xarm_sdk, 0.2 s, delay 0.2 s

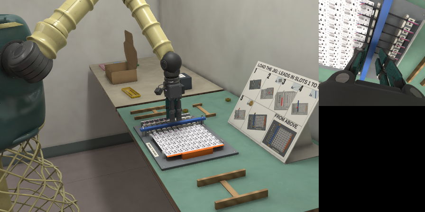R 501 -541 79, 0 1 -100, 50 87 1, 32. Base. Camera -598 -1501 642, 68 65 -33, 67 -74 -7
arm.set_servo_cartesian([500.5, -541.4, 78.6, 179.3, -0.3, 150.1])
arm.set_gripper_position(242)
base.move(0.0, 0.0, 0.0)

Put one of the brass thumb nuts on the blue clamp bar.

arm.set_servo_cartesian([583.8, -537.2, 99.9, 179.3, -0.2, 158.3])
arm.set_gripper_position(292)
